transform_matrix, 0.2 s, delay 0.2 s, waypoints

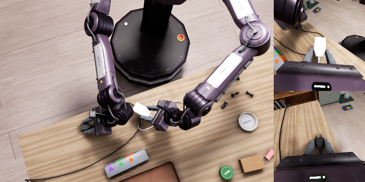R 720 -138 20, 29 -65 -71, -92 -40 -1, 34. L 612 84 66, -8 -69 -72, -96 26 -14, 41. Camera 881 65 1236, -28 -3 -96, -25 97 4
right matrix: 0.278 -0.917 0.286 0.720 -0.649 -0.399 -0.648 -0.138 0.708 -0.006 -0.706 0.020; gripper: 0.034
left matrix: -0.285 -0.955 -0.078 0.612 -0.681 0.259 -0.685 0.084 0.675 -0.142 -0.724 0.066; gripper: 0.041

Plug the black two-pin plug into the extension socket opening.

right matrix: 0.407 -0.812 0.420 0.704 -0.566 -0.584 -0.582 -0.135 0.717 -0.001 -0.697 0.050; gripper: 0.000
left matrix: -0.287 -0.955 -0.076 0.612 -0.684 0.260 -0.682 0.084 0.671 -0.143 -0.728 0.067; gripper: 0.031
